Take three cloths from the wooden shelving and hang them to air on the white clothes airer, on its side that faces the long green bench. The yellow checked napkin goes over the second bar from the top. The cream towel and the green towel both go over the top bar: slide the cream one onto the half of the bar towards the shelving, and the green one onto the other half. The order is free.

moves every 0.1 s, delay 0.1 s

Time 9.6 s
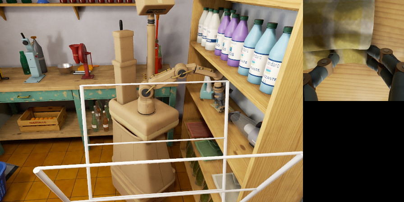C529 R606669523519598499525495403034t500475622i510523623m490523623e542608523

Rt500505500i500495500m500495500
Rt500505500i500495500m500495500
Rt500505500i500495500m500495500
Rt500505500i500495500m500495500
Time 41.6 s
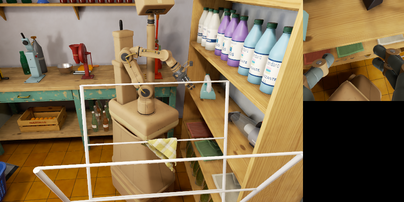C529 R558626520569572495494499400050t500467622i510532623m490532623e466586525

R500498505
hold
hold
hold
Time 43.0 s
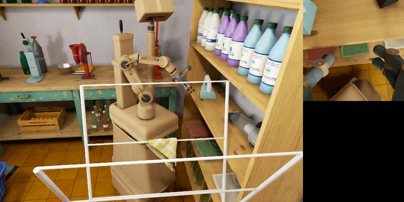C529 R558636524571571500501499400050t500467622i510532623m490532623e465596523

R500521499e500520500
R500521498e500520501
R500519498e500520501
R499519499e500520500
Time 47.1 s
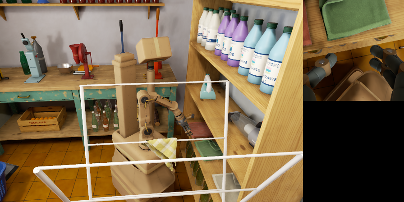C529 R567721531553584492491496400043t500471622i510528623m490528623e491649523

R519527511499504504500
R520527512499504503500
R520528512499504503500
R519527511498503502500
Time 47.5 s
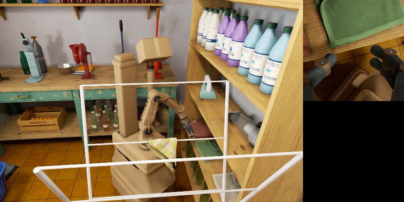C529 R575733537547587486486492401043t500471622i510528623m490528623e508652529

R517526510498503502500
R515521507500503503500
R513517504501503503500
R511511501501502504500
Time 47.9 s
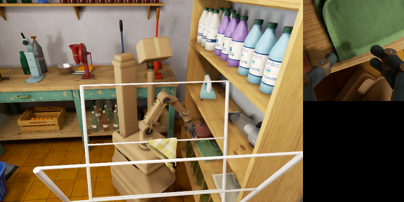C529 R583746541541589482481489403043t500471622i510528623m490528623e524661536

R509507499502501506500
R508505498503501506500
R507504498503501506500
R506503498503500506500
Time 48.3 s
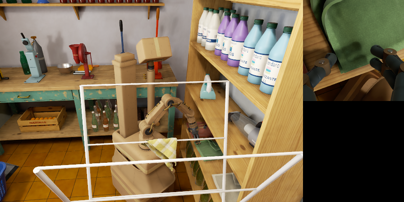C529 R587749541533593484479490403043t500471622i510528623m490528623e529664536

R505503499503500505500
R503502500502500503500
hold
hold
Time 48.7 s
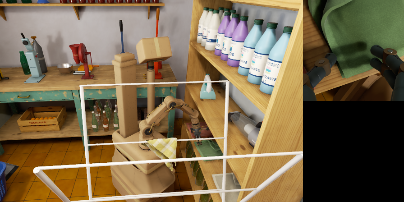C529 R589750541527595486480492402043t500471622i510528623m490528623e531666536

hold
R499500498501500501500
R498502498502500503500
R497504498502500505500
R497504497502501506500
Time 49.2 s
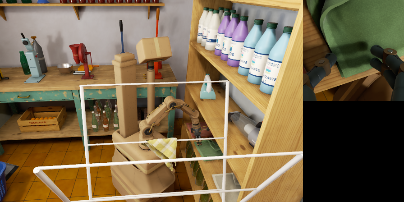C529 R588751541524596488480493402043t500471622i510528623m490528623e532667535

R497504497503501506500
R498505498503500504500
R499505499501500502500
R499506499
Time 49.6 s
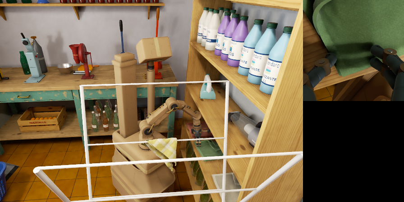C529 R587753540517598491480495402043t500471622i510528623m490528623e534668534

R499506500
R500500499m500501501
R500499499t500499500
hold
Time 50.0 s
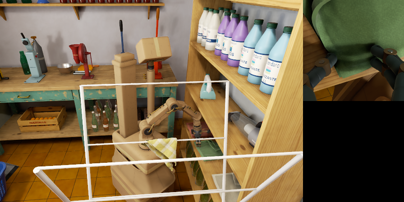C529 R587753540516598491480495402043t500471622i510528623m490528623e534669534

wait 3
R499501499
R499502499t500502500i500498500m500498500
Rt500505500i500495500m500495500
hold
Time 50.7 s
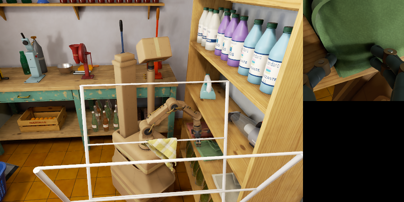C529 R587753540516598491480494402043t500471622i510528623m490528623e534669534

Ri500495500m500495500
Rt500504500i500495500m500495500
Rt500504500m500495500
Rt500504500i500495500m500495500
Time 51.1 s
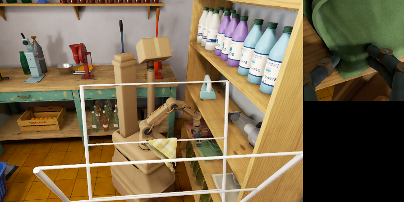C529 R587753540516598491480494402035t500475622i510523623m490525623e534669534

Rt500504500i500495500m500495500
Rt500504500m500495500
Rt500504500i500495500m500495500
Rt500504500i500495500m500495500
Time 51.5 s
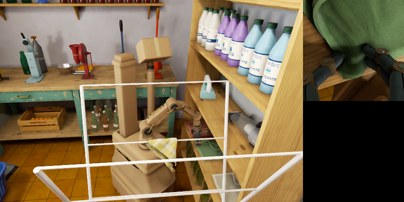C529 R587753540516598491480494402026t500480622i510518623m490522623e534669534

Rt500504500m500495500
Rt500504500i500495500m500495500
Rt500504500i500495500m500495500
Rt500504500i500495500m500495500
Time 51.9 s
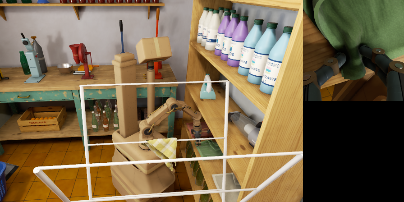C529 R587753540516598491480494402019t500484622i510514623m490520623e534669534

Rt500504500i500495500m500495500
Rt500504500i500495500
Rt500504500i500494500m500495500
Rt500505500i500494499
